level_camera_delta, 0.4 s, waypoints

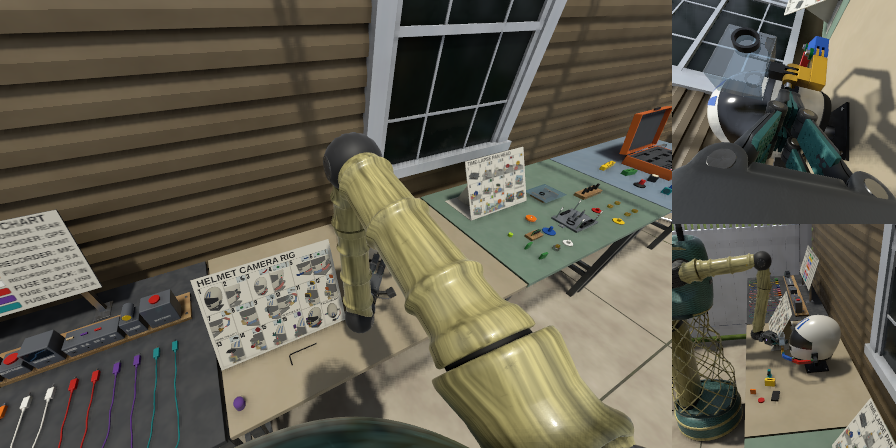R 156 704 636, 37 -7 93, -4 99 9, 0. Base. Head -15 40. Camera 1684, 0 64 77, 100 0 0

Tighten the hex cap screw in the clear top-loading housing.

R502501498456501479513
